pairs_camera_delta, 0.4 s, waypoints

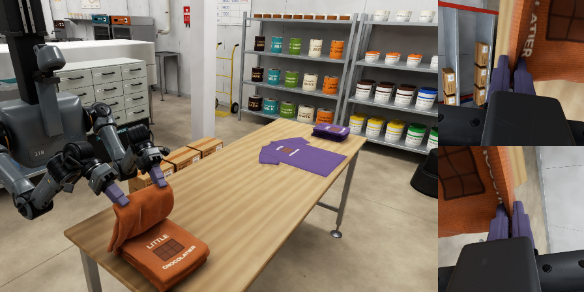R -288 171 887, 69 72 -11, 48 -56 -68, 7. L -193 131 988, 46 81 -35, -47 56 68, 8. Base. Camera 730, 2 -92 -40

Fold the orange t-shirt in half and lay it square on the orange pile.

R: position x=+22 y=+32 z=-8 rotation rx=+0.2 ry=-0.1 rz=+0.2 grip=-2 | L: position x=+22 y=+31 z=-8 rotation rx=+0.4 ry=-0.1 rz=+0.4 grip=-1 | base forward=+0 left=+0 turn_left=+0.0
